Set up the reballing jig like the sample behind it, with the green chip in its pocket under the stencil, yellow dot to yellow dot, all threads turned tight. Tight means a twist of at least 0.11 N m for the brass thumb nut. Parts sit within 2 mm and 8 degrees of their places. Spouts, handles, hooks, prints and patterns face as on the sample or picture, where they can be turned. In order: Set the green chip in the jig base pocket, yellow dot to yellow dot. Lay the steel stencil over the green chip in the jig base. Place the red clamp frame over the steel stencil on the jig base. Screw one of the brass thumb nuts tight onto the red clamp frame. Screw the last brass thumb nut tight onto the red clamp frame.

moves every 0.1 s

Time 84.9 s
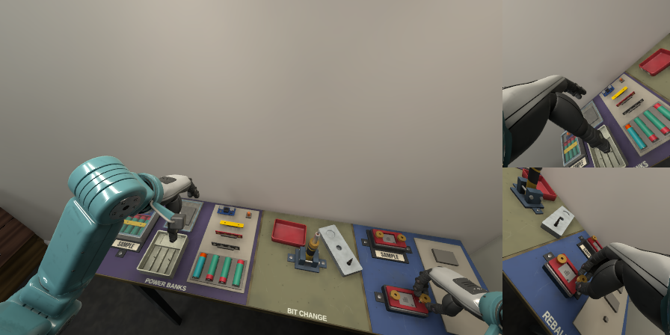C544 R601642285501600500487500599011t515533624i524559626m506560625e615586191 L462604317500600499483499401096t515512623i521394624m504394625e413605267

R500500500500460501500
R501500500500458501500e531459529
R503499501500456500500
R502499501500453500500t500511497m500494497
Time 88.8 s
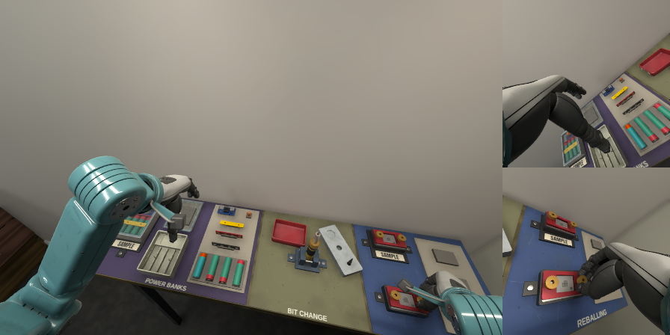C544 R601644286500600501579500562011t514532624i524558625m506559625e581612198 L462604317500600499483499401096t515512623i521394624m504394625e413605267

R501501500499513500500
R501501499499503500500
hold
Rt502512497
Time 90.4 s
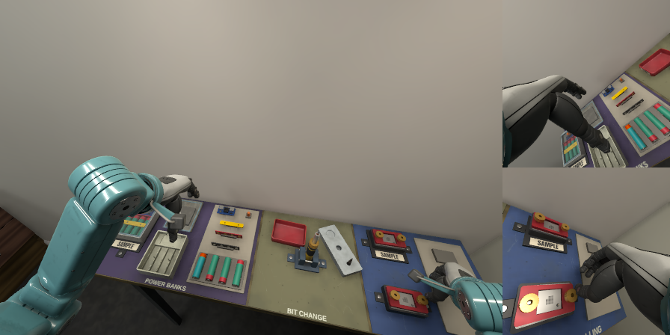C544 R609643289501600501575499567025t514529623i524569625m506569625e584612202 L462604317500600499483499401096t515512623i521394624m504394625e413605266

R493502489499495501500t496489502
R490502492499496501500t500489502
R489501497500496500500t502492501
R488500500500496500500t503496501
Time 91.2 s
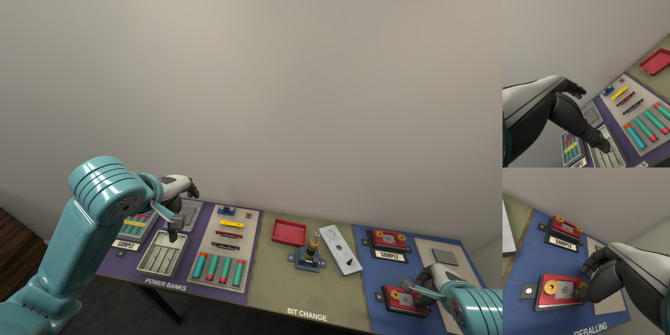C544 R602644290500600500567500574034t514520625i524569625m507569625e584612200 L462604317500600499483499401096t515512623i521394624m504394625e413605267

R502500511500497500500t502505499
R506500509500497500500t501506499
R509500506500497500500t500506499
R511500503500497500500
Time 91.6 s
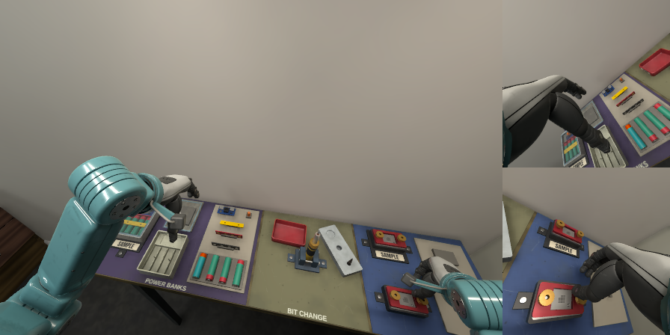C544 R604644293500600500563500577029t518525624i524569625m507569625e586612203 L462604317500600499483499401096t515512623i521394624m504394625e413605267

R511500499500496500500t497504500
R510500494500496500500
R507501490500497500500t496499500
R503501489500497500500t496496500e507493486
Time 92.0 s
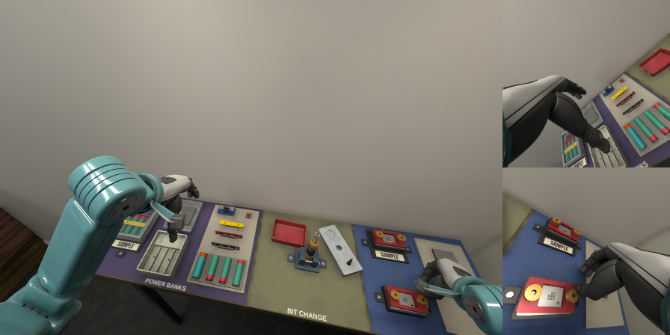C544 R607644291500600500560500580023t516531623i524569625m507569625e590610200 L462604317500600499483499401096t515512623i521394624m504394625e413605266

R499502489500496500500t496494501
R494502489500496500500t497492501
R490502491500496500500t499491502
R488501495500497500500t501491502
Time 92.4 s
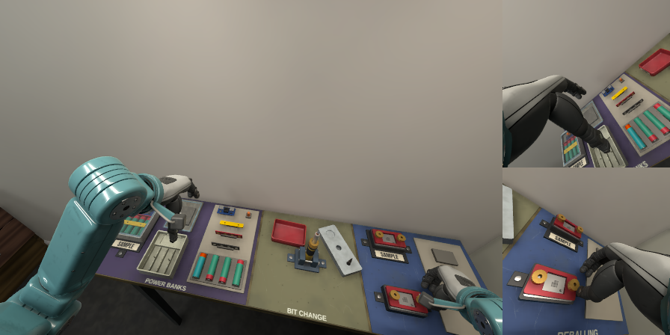C544 R605644288501600500555499583029t510526624i524569625m507569625e591608195 L462604317500600499483499401096t515512623i521394624m504394625e413606267

R487501500500497501500t504493501
R488501504500496501500t505496501
R490501507500496500500t506499500
R494501509500497500500t506501500
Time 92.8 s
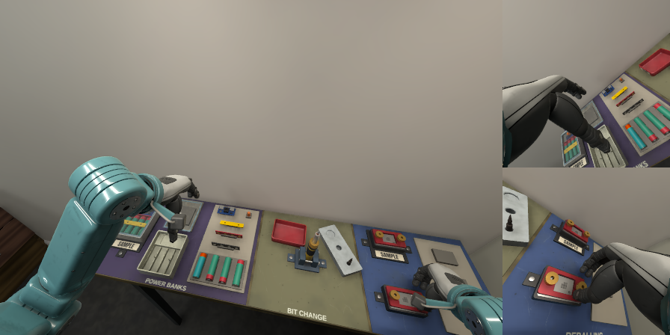C544 R601644289501600500551500586036t513519625i524569625m507569625e590608196 L462604317500600499483499401096t515512623i521394624m504394625e413606267

R497501508500498500500t505503500
R499500504t504505500
Rt501505499
Rt499503499
Rt497502499
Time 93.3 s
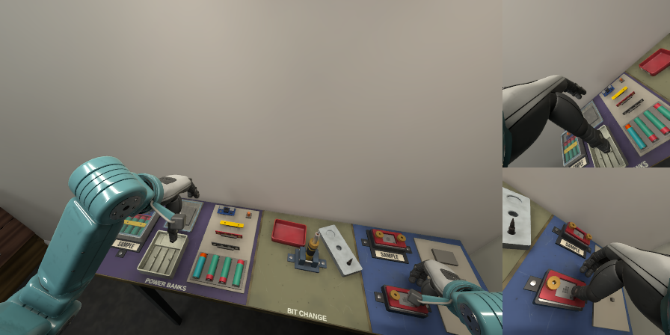C544 R600644291501600500550500587031t518523624i524569625m507569625e591609198 L462604317500600499483499401096t515512623i521394624m504394625e413606267

R501500503500499500500
R503500507500498500500t497502500
R506500508500497500500
R509500506500497500500
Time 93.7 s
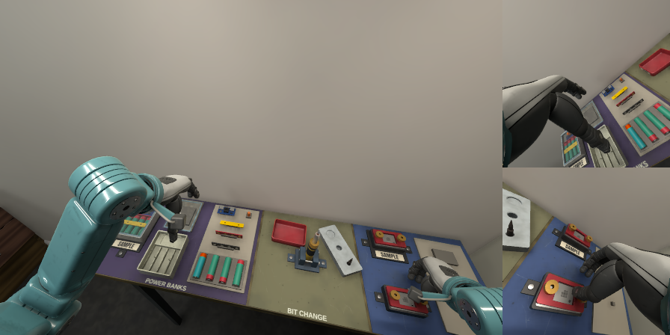C544 R601644293500600500547500588032t517522625i524569625m507569625e592608199 L462604317500600499483499401096t515512623i521394624m504394625e413606266

R511500503500497500500t497504500
R512500499500496500500t495503500
R511501494500496500500t493501500
R507501491499496500500t494498500
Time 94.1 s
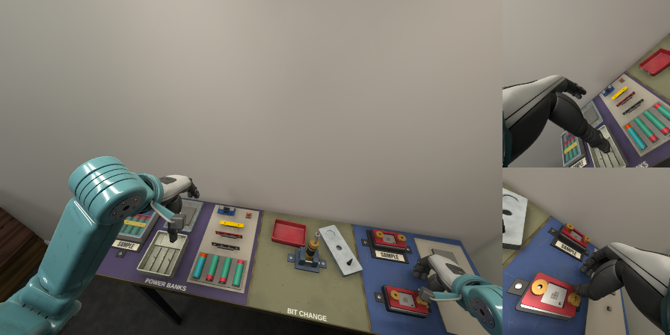C544 R605644294500600501543499590025t516530624i524569625m507569625e596606199 L462604317500600499483499401096t515512623i521394624m504394625e413605266

R503501489499496500500t496495500
R499501488500496500500t498493500
R495501489500497500500t500492501
R491501491500497500500t502493501
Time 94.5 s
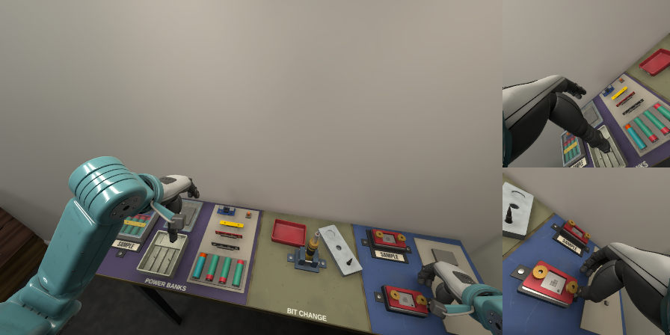C544 R606644289500600500538500592028t511526624i524569625m507569625e597604194 L462604317500600499483499401096t515512623i521394624m504394625e413606266

R489501495500497500500t503494501
R487501499500497501500t505497501
R488501503499496501500t506499501
R490501507499496500500t507501500
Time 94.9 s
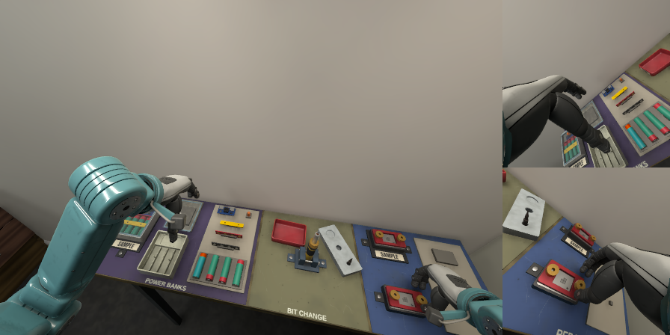C544 R601644289500600500533500594035t511519625i524569625m507569625e597604193 L462604317500600499483499401096t515512623i521394624m504394625e413606267

R494501510500497500500t506503500
R496501511501497500500t506505500
R501500511501497500500t504507499
R505500509500497500500t502507499
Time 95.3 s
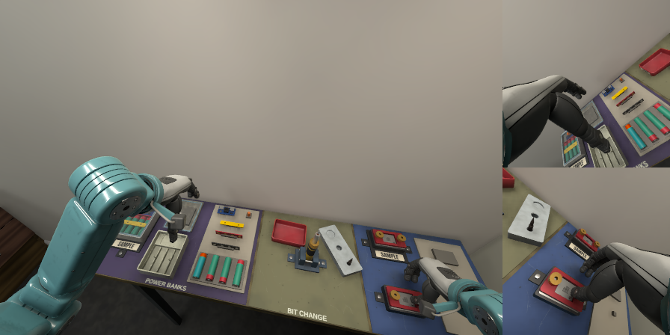C544 R600644293500600500529500596033t518522625i524569625m507569625e598605197 L462604317500600499483499401096t515512623i521394624m504394625e413605266

R508500506500497500500t500505499
R510500503500497500500t498504500
R512500500500496500500t497502500
R514501497500496500500t495500500
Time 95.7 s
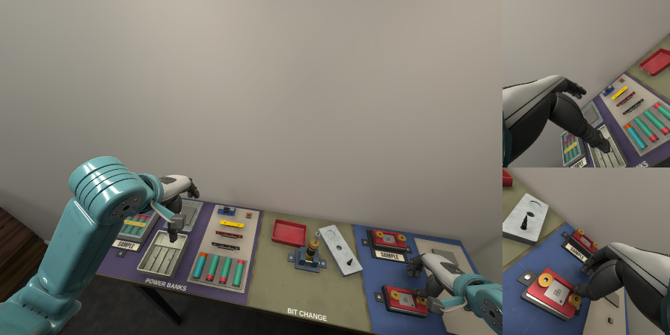C544 R603644295500600500524500597026t520528624i524569625m507569625e602603199 L462604317500600499483499401096t515512623i521394624m504394625e413605266

R513501492500497500500t495498500
R509500486500497500500t496496500
R501500484500496500500
R494500484500496500500
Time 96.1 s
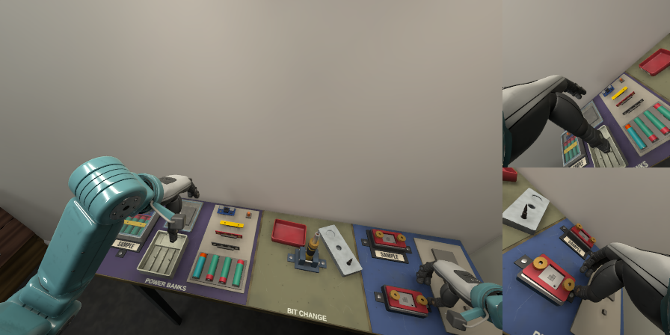C544 R607645290500600500519500598029t514526624i524569625m507569625e604599194 L462604317500600499483499401096t515512623i521394624m504394625e413606266

R488500487500497500500t501499500
R483500492500497500500
R486500496
R493501498500499500500
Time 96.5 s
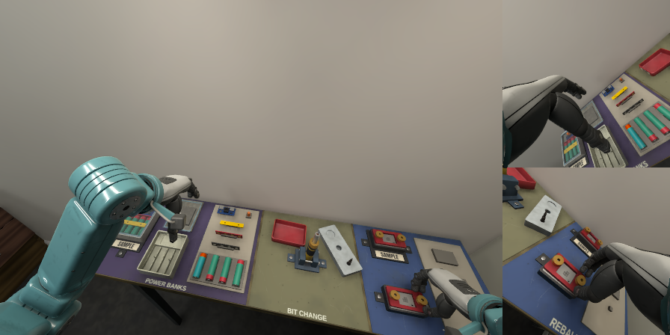C544 R601644286500600500515500599029t515525624i524569625m507569625e603598189 L462604317500600499483499401096t515512623i521394624m504394625e413606266

R499501499
R500500499
hold
Rt500499501
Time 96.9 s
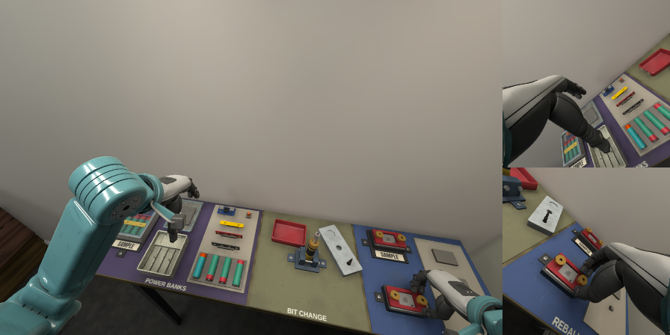C544 R601644285500600500515500599030t515525624i524569625m507569625e603598189 L462604317500600499483499401096t515512623i521394624m504394625e413606266

Rt500504501m500496501
Rt500504500m500496500
Rt500506500m500495500
Rt500505500m500495500
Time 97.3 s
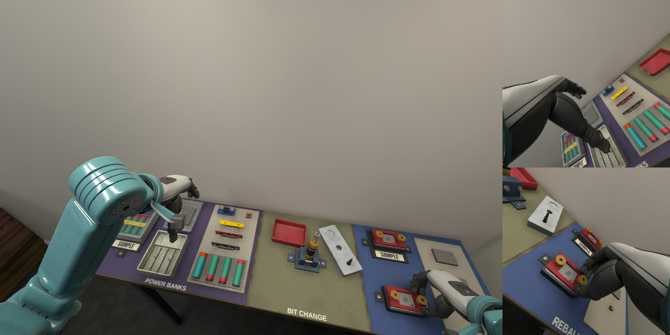C544 R601644285500600500515500599024t515528625i524569625m507565625e603598189 L462604317500600499483499401096t515512623i521394624m504394625e413606267

Rt500500499m500495500
Rt500500499m500495500
Rt500508498i500497499m499497498
Rt501510498i500496499m499497498
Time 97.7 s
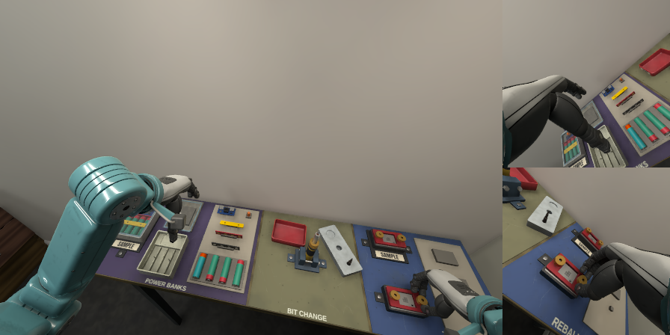C544 R601644285500600500515500599018t515531624i524567625m506561625e603598189 L462604317500600499483499401096t515512623i521394624m504394625e413605266

R500501500500502500500t501510498i500496499
R500501500500506500500m500496498
R500501501500516500500t500508498i500498500m500495498
R500502501500528500500t501508498
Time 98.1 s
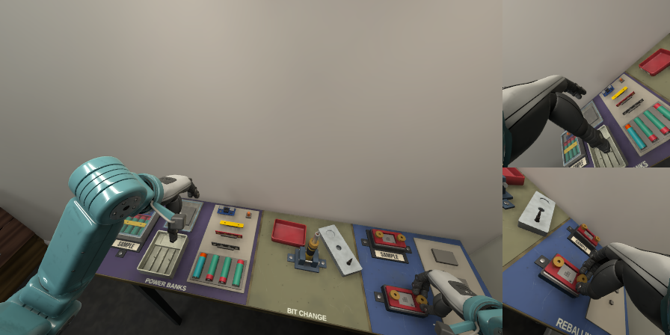C544 R601645285500600500531500595014t514533624i524564624m506561624e599601190 L462604317500600499483499401096t515512623i521394624m504394625e413606267

R500502501500538500500t501510497i499498499m500495498
R499502501500545500500t503511497i499497499m500495498
R499501501500545500500t504512496m500494498
R498501502500542500500t505513497i500497500e465517531
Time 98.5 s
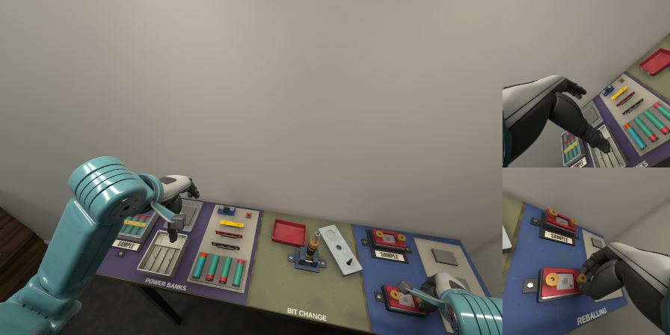C544 R601645285499600499580501560011t511535623i523563624m506560624e577613198 L462604317500600499483499401096t515512623i521394624m504394625e413606267

R498501502500537500500t507514496m499494498e487509528
R499501502500533499500t509514496i499496499m499493497e499505526
R500501502500527499500t510515495i499495499m500492497e503503523
R500501501500522500500t510517494i499494498m500490496e500502519
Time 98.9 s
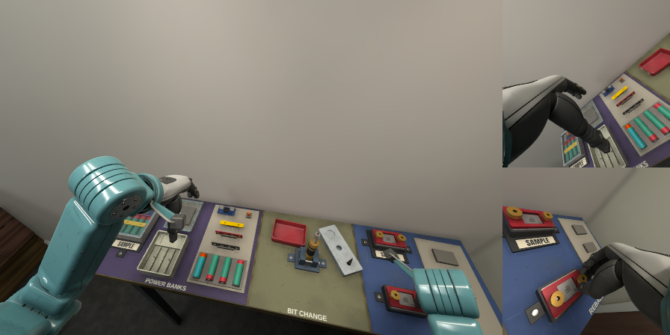C544 R601645285500600500598500521011t511535623i523562624m506560625e575616208 L462604317500600499483499401096t515512623i521394624m504394625e413605267

R500501501500517500500t510519494i499494498
R500501501500514500500
R500501502500510500500t511521493i499493498m499489496
R500501502t511521492
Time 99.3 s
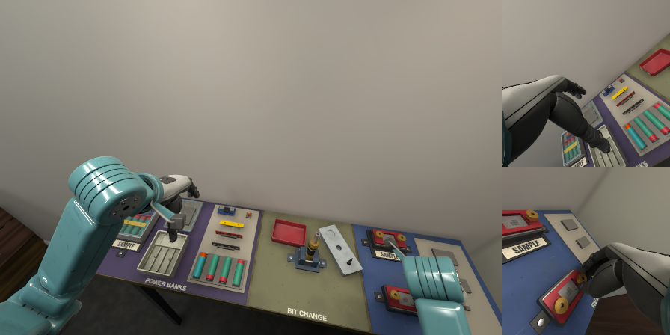C544 R601645285500600500600500503009t510536623i524561624m506559625e572617214 L462604317500600499483499401096t515512623i521394624m504394625e413606267

Rt512522491i498492497m499488495
Rt512523490i498491497
hold
R500500502500497500500t506511497i499495499m500496498
R501500502500491500500t500499500i500499500m500501500
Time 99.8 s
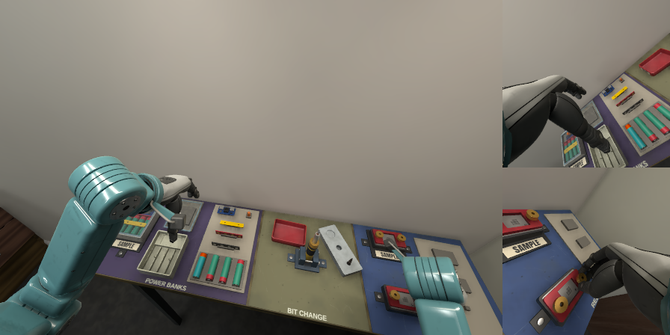C544 R601645285500600499600500506009t510536623i524562624m506558624e572617214 L462604317500600499483499401096t515512623i521394624m504394625e413605267

R501500502501483500500i500501500m500501500
R500500502501477500500t501499500i500502500m500502500
R500500502500469500500t501499500i500503500m500502500e529489473
R500500502500460500500t501498500i500503500m500503500
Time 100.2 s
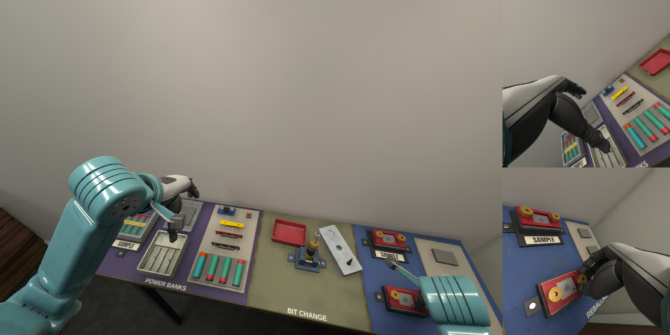C544 R601645285501600500590500543015t510533624i524564624m505561625e580614205 L462604317500600499483499401096t515512623i521394624m504394625e413606267

R500500501500455501500t501498500m500503500
R500500500500454501500i500500499
R501500500500454500500t500499500i500498500
R501500499500454500500t499499499i500497500e556454482
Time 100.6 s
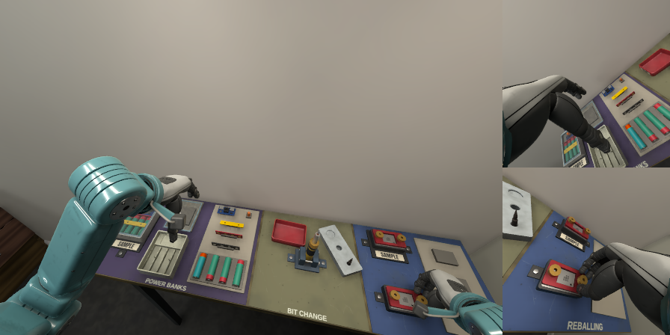C544 R601644285501600499544500590018t511531624i524565624m505564625e599602192 L462604317500600499483499401096t515512623i521394624m504394625e413605266

R501500499500459501500
R501500500501466501500t500498500i500499500m500501500
R501499501501478501500t502498501i500501501m501502500
R501500500500490500500t503498501i500502501
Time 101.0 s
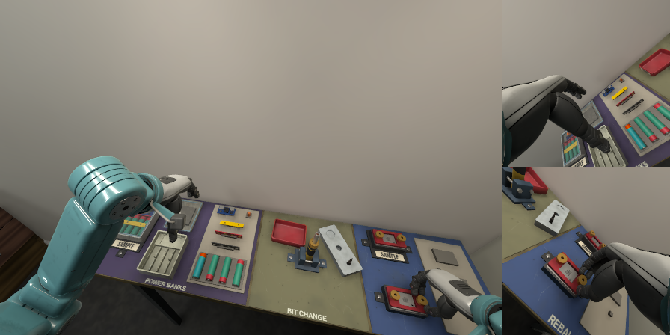C544 R601644285500600500503500600021t512529624i524564625m506565625e616585191 L462604317500600499483499401096t515512623i521394624m504394625e413605267

Rt503499501i499502501
R500500500t503500501i499500501
Rt502504500i500496500m500496500
Rt501505500i500494500
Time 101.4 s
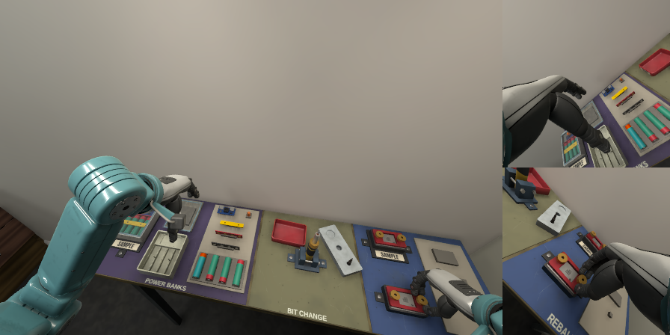C544 R601644285501600500502500600018t515530624i524562626m506563625e617585191 L462604317500600499483499401096t515512623i521394624m504394625e413605267

Rt500505500i500494500m500496501
Rt500499500i500494500m500496500
Ri500499500m500495500
Rt501508498i499496498m500497499
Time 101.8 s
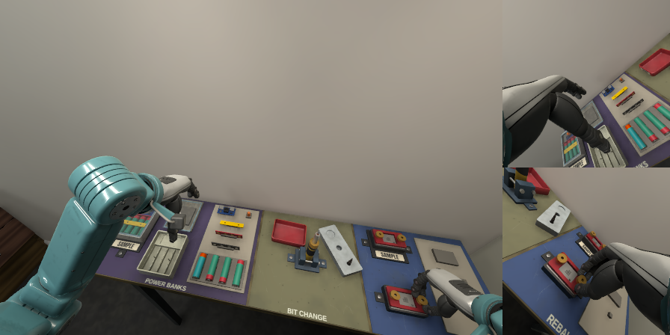C544 R601644285501600500503500600014t515530624i524559626m507560626e617585191 L462604317500600499483499401096t515512623i521394624m504394625e413605266

Rt502520494i498492497m499494497
Rt503529489i497486495m499490494
R500501500500501500500t502525491i498487496
R500502500i498486495m500489495
R500502500500507500500t502526489
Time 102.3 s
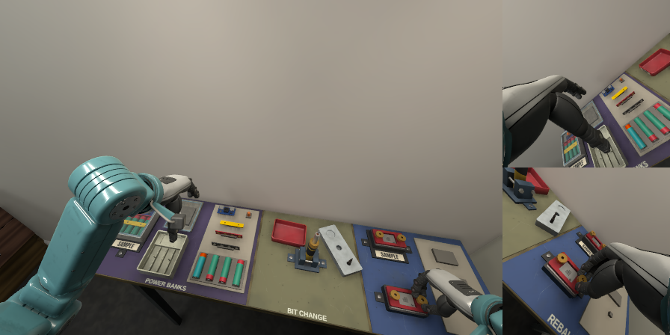C544 R601644285500600500503500600011t516533624i524557626m506559625e617585191 L462604317500600499483499401096t515512623i521394624m504394625e413605267

R500502500500516500500t502528488i497486494m500489495
R499502500500528500500
R500502500500539500500m499488494
R500502500500546500500
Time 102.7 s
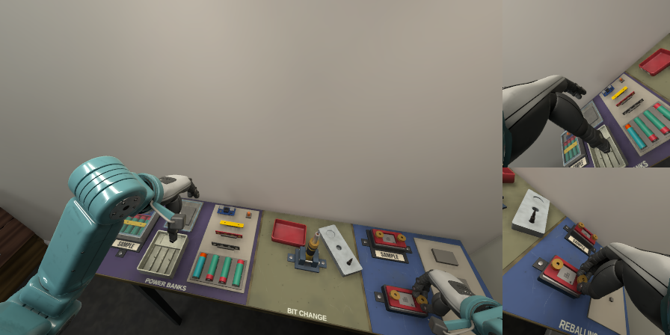C544 R601644285500600500540499592009t511534623i525556625m507560625e604598191 L462604317500600499483499401096t515512623i521394624m504394625e413605267

R500502500500549500500t508526489i496488495m499487494
R501502500499546500500e452533530
R501501499499541500500t513526490i496490496m499485493
R501501499499535500500t515526490
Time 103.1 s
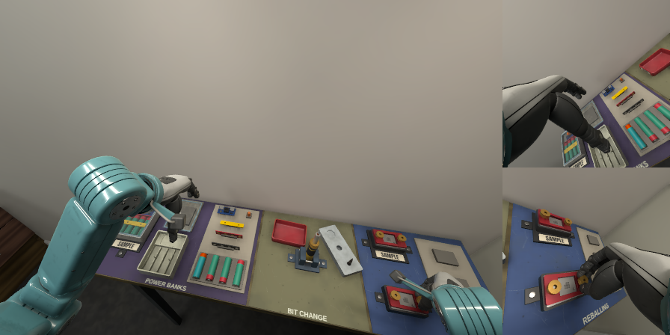C544 R601644286500600500587500550008t507535623i524554624m507561625e583613201 L462604317500600499483499401096t515512623i521394624m504394625e413605266

R501501498500530500500
R501501498500524500500t517526489
R501501498499520500500
R501501498499517500500t518526489i497489495m497483492
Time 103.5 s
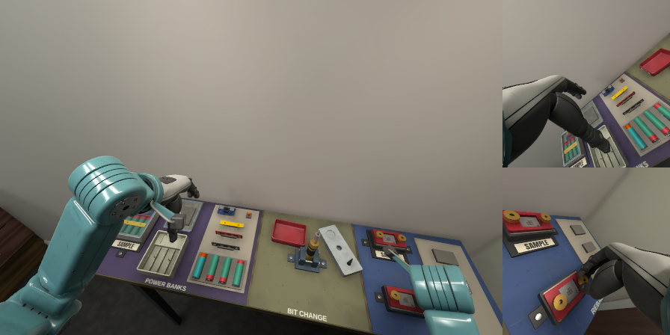C544 R601644286500600501599499517008t507535623i524555625m508562625e574616211 L462604317500600499483499401096t515512623i521394624m504394625e413605266

R500501497499514500500e493502512
R500501497499509500500t520526489
R500501497499505501500
R500501497
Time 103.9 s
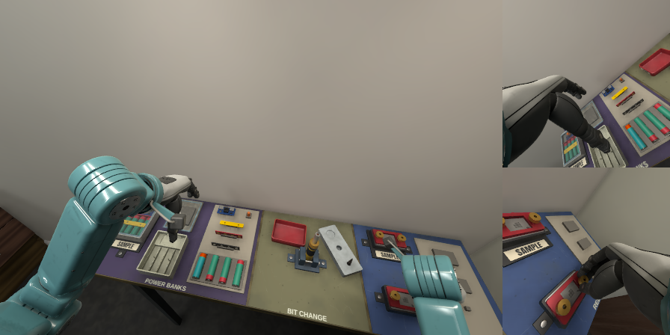C544 R600644286500600500600500504008t508536623i524555625m505561625e572617214 L462604317500600499483499401096t515512623i521394624m504394625e413605266

hold
Rt521526489i497488495
hold
Rt513516495i498493497m501490496
Rt501503499i499499499m500498499
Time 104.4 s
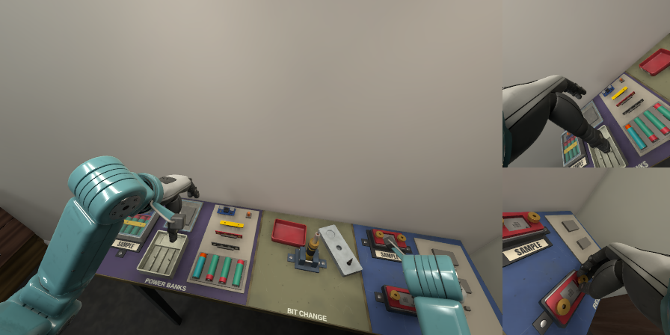C544 R601644286500600500600500504008t509535623i525555625m505562625e572617214 L462604317500600499483499401096t515512623i521394624m504394625e413605267

Rt499499500i499501500m500501500
Rt500499500i499501500m499501500
Rt501498500i499502500m499501500
Rt501497500i500503500m500502500
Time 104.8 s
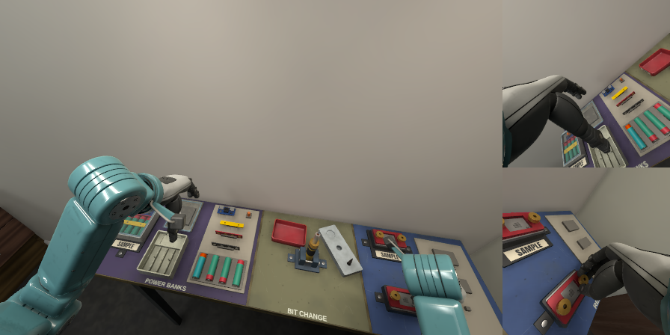C544 R600644286500600500600500503013t507533623i525557625m504565626e572617214 L462604317500600499483499401096t515512623i521394624m504394625e413605266

Rt503491500i501511500m500507499
Rt505489501i499517500m501512499
Rt505492501i498518500m502508500
Rt504496501m502501500
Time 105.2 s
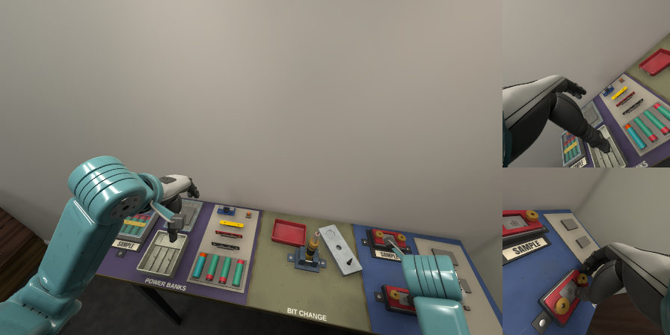C544 R600645285500600500600500503037t512523624i524575624m506575625e571617214 L462604317500600499483499401096t515512623i521394624m504394625e413605267

Rt503495501i500504501m501501501
R500497500t502491500i500505501m500507500
R501492500t501488500i500508501m500511500
R502485500500498499500m500508500
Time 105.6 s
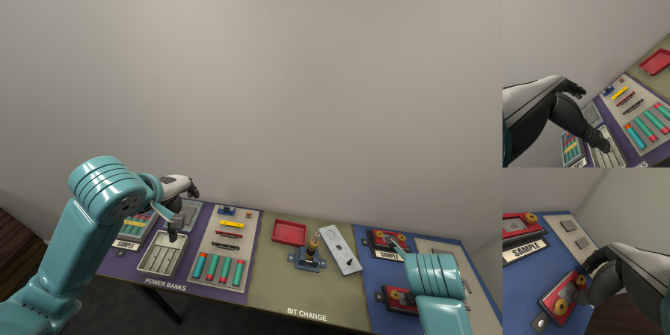C544 R601642285500600500600500503055t515513624i523582626m506582625e572617215 L462604317500600499483499401096t515512623i521394624m504394625e413605267

R504479499500495500500
R509472497500491500500i500501500
R512470495500488500500e510498498
R514471495500486500500e509498497
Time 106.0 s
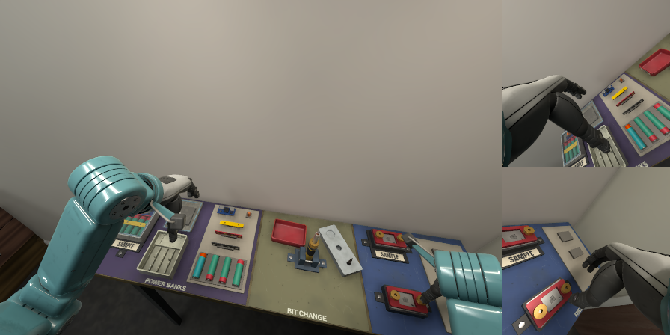C544 R604631284500600500598500517060t515510624i523584626m506584625e576616215 L462604317500600499483499401096t515512623i521394624m504394625e413605267

R512476496500487500500
R509484497500491500500
R505492498500496500500
hold
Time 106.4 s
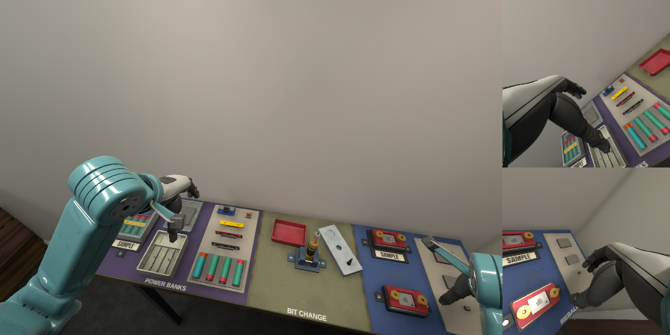C544 R608625283500600500596500528060t515509624i523584626m506584625e580615214 L462604317500600499483499401096t515512623i521394624m504394625e413605267

R500499500
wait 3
R500500500500499500500
hold
hold
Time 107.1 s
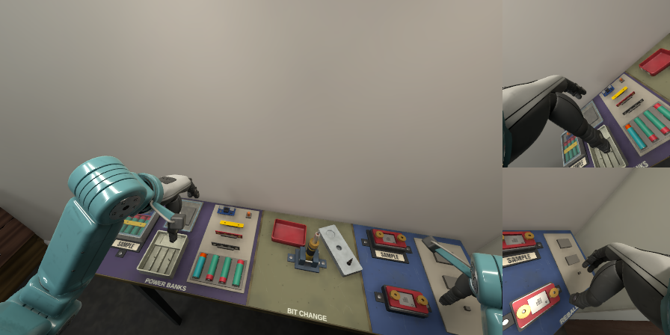C544 R608625283500600500596500529060t515509624i523584626m506584625e580615214 L462604317500600499483499401096t515512623i521394624m504394625e413605267

hold
hold
hold
hold
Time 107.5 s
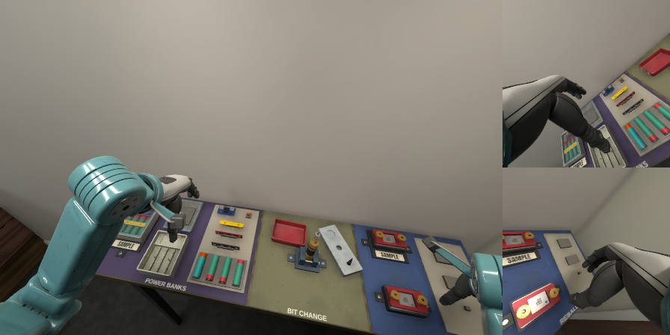C544 R608625283500600500596500529060t515509624i523584626m506584625e580615214 L462604317500600499483499401096t515512623i521394624m504394625e413605267

hold
hold
hold
hold
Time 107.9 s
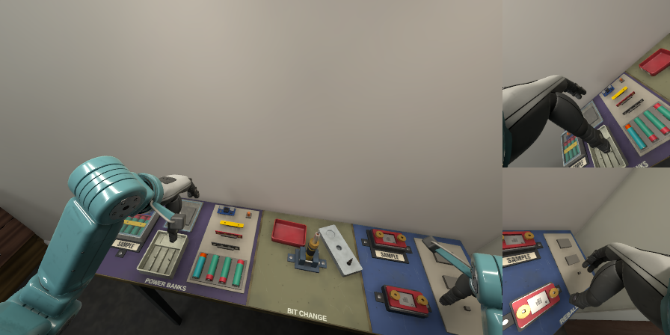C544 R608625283500600500596500529060t515509624i523584626m506584625e580615214 L462604317500600499483499401096t515512623i521394624m504394625e413605267

done
